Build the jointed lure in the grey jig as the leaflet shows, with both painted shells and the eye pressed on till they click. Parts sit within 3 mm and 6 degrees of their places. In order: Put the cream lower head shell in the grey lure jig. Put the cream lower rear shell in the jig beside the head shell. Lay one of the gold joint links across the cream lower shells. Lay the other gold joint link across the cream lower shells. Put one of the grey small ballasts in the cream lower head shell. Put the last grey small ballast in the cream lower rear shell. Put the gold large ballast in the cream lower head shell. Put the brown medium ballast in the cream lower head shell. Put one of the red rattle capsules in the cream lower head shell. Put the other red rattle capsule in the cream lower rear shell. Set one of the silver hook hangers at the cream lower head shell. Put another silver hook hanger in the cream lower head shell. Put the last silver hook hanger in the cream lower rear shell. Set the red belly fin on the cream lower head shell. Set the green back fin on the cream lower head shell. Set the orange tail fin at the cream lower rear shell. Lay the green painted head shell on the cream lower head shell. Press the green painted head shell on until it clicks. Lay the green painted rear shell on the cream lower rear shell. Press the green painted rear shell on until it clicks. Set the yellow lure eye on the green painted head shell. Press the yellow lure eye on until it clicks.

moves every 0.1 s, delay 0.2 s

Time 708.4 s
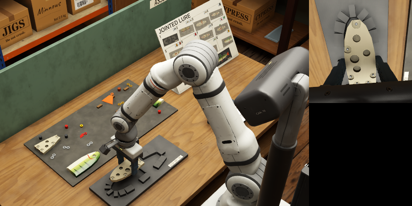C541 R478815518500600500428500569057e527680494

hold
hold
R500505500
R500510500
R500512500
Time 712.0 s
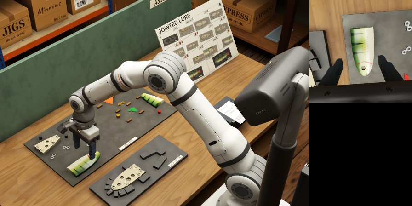C541 R431811538493599491426501567070e505701507

R440504528497500504500
R445506525497499503500
R454509521498500503500
R463512518
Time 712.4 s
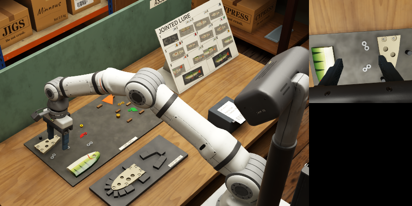C541 R406813549488598485426501567070e491725516

R474512512
R485513506
R493509502
hold
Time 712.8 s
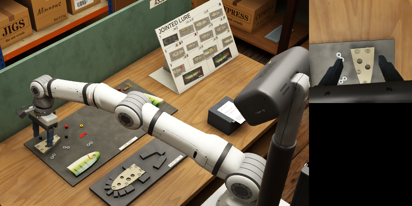C541 R395818554487598484426501567070e484748520

hold
hold
R501504500
R501508500
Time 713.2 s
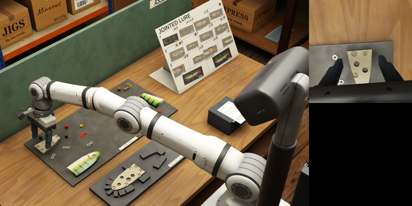C541 R394819554486598484426500567070e484750520

R500510499
R500509499
R500510499
R500510500
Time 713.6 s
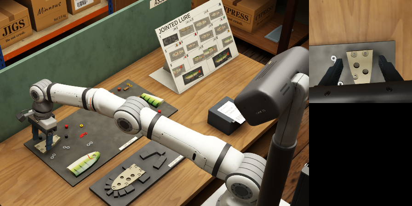C541 R394822554486598485426500567070e484751520

R500508500
R500505500
hold
hold
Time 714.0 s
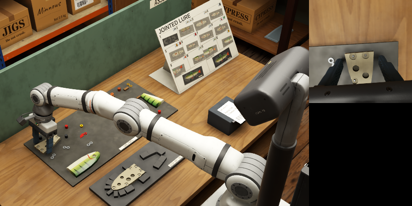C541 R394826554486598485426500567070e484753520

R500500500500500500474
hold
hold
hold
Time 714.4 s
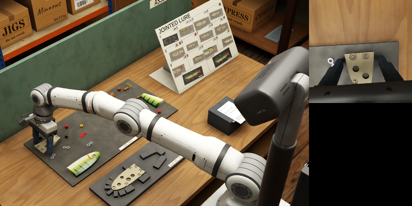C541 R394826554486598484426500567070e483753520

hold
hold
hold
hold
hold
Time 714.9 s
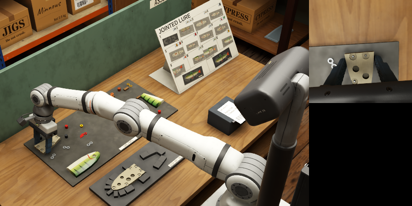C541 R394826554486598485426500567054e483753520

hold
R501493500
R502485500
R510475498
R520472495
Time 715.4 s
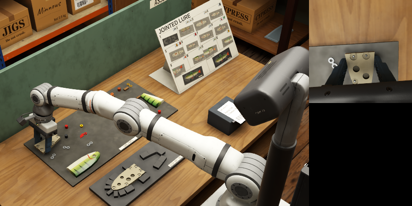C541 R395823554486598485426500567053e484751520

R533474492
R543482489
R552488486
R560492485
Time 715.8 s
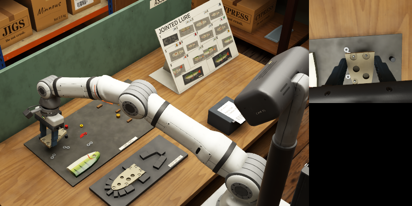C541 R407814552486598485426500567053e492725517

R566495484
R568498483
R568499483499500499500
R568500483
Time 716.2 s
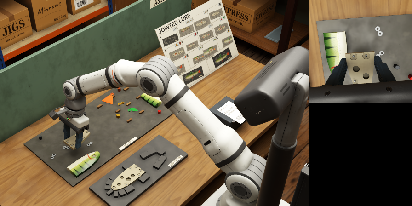C541 R432811545485598485426499567053e507702513

R568501483
R568501483
R567503483500501500500
R566505484
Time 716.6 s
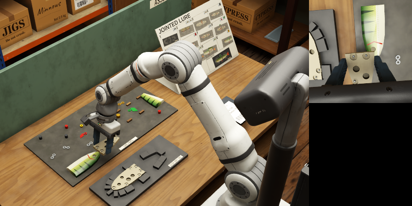C541 R460811539486598485426500568053e522688508

R561508485
R552510487
R538512491
R522513495
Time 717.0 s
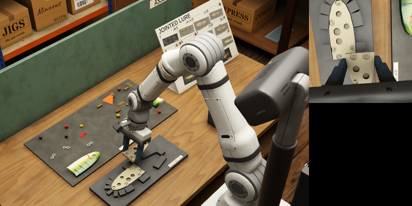C541 R485814533485598485427499568053e535681505

R510510498
R503505499
hold
hold
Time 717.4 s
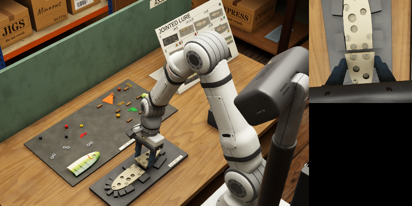C541 R491818532486598485427500568053e535681507

R500500500
R500502500
R501505501
R501507501
R501506501
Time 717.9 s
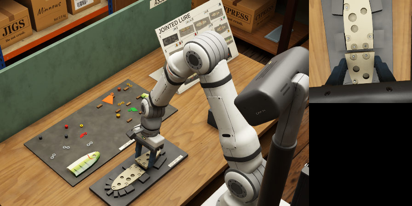C541 R491819532486598485427500568053e535681507

R500505500
R500506500
R500507500
R500506500
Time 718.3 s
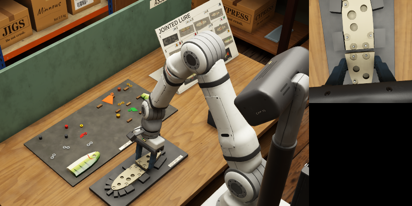C541 R492822532486598485427500568053e533683509

R500504500
hold
hold
R500500500500500500510
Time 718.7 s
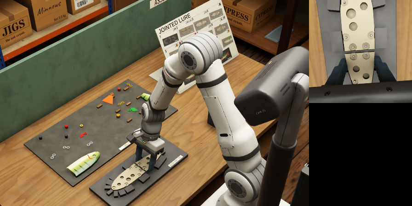C541 R492824532486598485427500568053e532684510

R500500500500500500506
hold
hold
hold
R500493500
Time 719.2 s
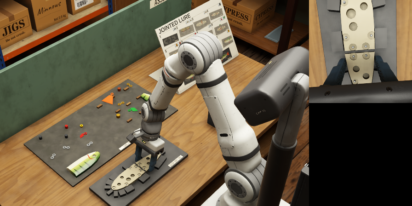C541 R492824532486598485427500568059e532684510

R500485502500500500470
R498478513500502500500
R496476527499505500500
R492480546499512501500
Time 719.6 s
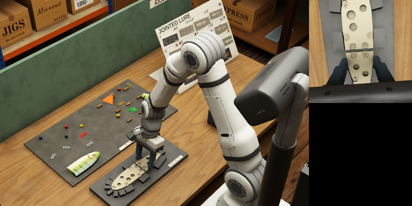C541 R491818534486598485427500569041e535682508

R489486561499521501500
R486492570499527502500
R486495572499530502500
R486497572499532502500
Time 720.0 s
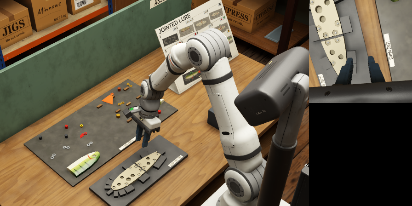C541 R487812557480597488448500585029e537684516

R487498573499532502500
R486500574500532503500
R487500573501532503500
R487500573501532503500
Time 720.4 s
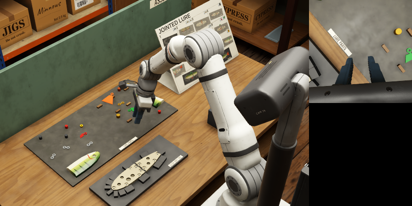C541 R481811587473596496490501599029e535693529

R487500574502532503500
R487501575502532502500
R488501574502532502500
R488504573502531502500
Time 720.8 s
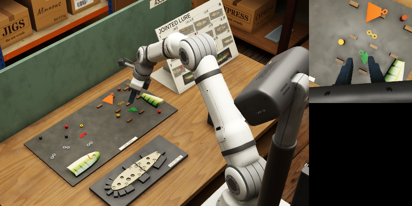C541 R476811617471595510535501594029e532706541

R488507572503528502500
R489511563502520502500
R491515551502511501500
R495516532501505501500
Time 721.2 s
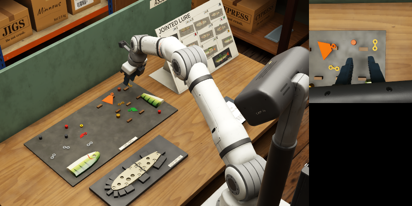C541 R471814645475594522567501574029e528729554

R496515516
R498509505
hold
R499500500501500500500
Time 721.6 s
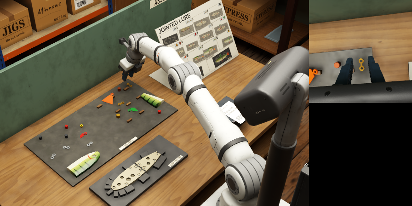C541 R470820654475594523570501571029e526745560

hold
R500501500
R500505500
R499510500
